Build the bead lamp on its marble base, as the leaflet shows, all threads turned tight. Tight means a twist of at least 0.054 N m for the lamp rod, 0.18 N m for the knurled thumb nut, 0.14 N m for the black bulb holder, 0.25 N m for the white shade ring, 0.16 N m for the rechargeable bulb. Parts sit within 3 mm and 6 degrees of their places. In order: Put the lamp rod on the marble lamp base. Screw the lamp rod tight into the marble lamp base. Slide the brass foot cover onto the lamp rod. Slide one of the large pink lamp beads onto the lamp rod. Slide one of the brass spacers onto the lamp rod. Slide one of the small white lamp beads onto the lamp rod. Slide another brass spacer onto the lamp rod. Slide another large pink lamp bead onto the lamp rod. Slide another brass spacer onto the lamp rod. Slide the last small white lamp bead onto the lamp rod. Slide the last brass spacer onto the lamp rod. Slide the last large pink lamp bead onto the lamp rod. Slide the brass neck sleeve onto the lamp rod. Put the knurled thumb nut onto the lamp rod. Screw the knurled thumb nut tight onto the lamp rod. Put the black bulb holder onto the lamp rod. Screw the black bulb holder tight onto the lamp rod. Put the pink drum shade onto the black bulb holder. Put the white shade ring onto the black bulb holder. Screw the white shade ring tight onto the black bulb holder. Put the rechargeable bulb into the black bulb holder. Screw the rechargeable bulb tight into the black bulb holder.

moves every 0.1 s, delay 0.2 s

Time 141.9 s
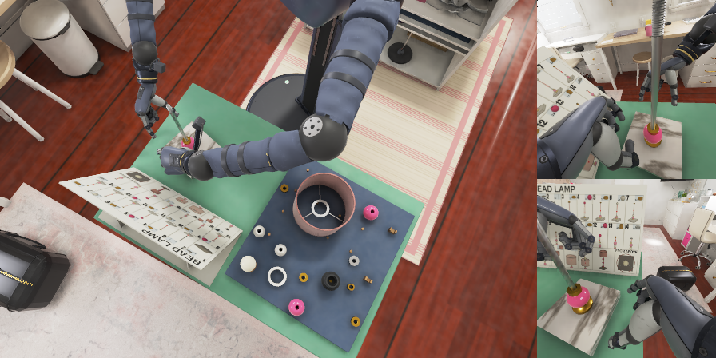C573 R417753374544582463436500423060t515496625i515597625m506543575r490541566l478539559e414672478 L437738343502591542600500495023t517480606i516427608m506456574r490459564l479461559e528655319

hold
Lr500500501
hold
L501502501
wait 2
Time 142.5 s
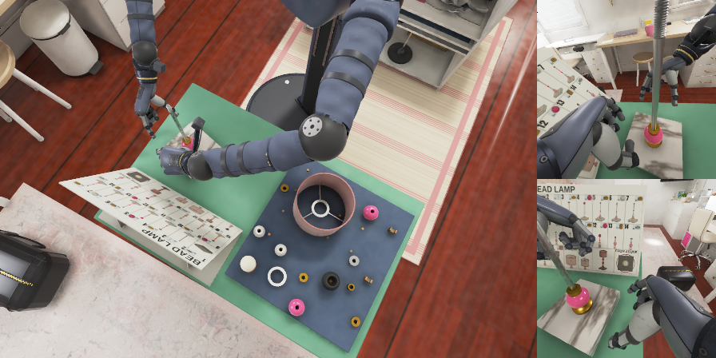C573 R417753374544582463436500423060t515496625i515597625m506543575r490541566l478539559e414672478 L437738344502591542600500495023t517480606i516427608m506456574r490460566l479461560e528654319

hold
Lt500500501i500499502
Lt501505508i499492510
Lt501515516i498480516
Lt499526515i499475513
Lt500526509i500481506
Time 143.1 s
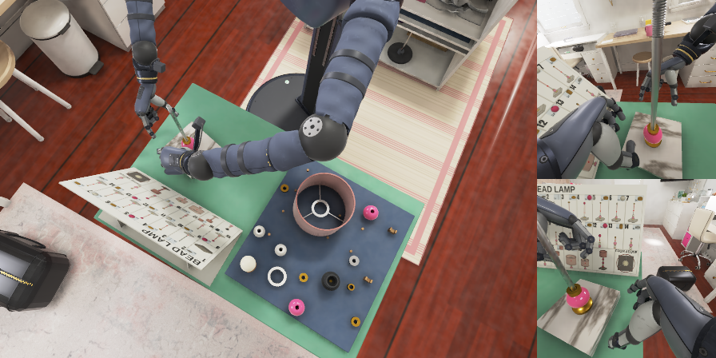C573 R417753374544582463436500423060t515496625i515597625m506543575r490541566l478539559e414672478 L437738344502591542600500495029t517482611i516421615m506456574r490460566l479461560e528655319

Lt499518501i501490500
Lt498507499i500495499
Lt498502499
Li500496499
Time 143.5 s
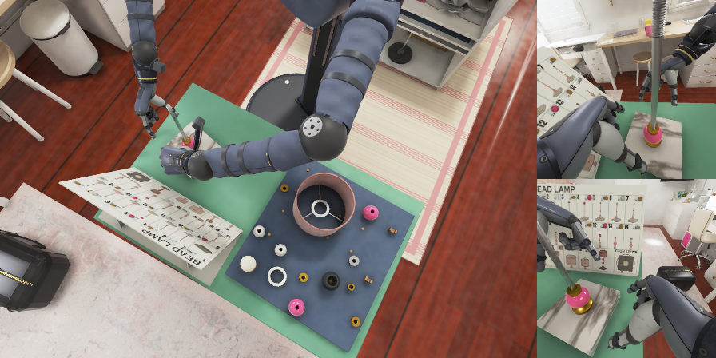C573 R417753374544582463436500423060t515496625i515597625m506543575r490541566l478539559e414672478 L437738344502591542600500495069t517511624i515398625m506456574r490460566l479461560e528655319

hold
Lt500501500
hold
hold
hold
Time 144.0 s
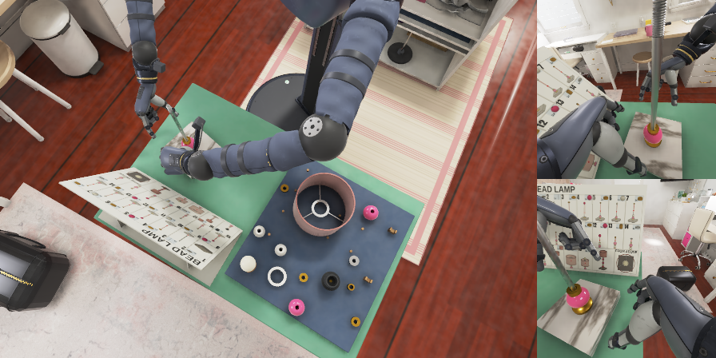C573 R417753374544582463436500423060t515496625i515597625m506543575r490541566l478539559e414672478 L437738344502591542600500495071t515512623i515396624m506456574r490460566l479461560e528654319

L509502493500498500500t500492501i500508501
L519503484501495500500t500488501i500512501
L530505474501492500500t500488501i500512501
L539507467502490500500t500487500
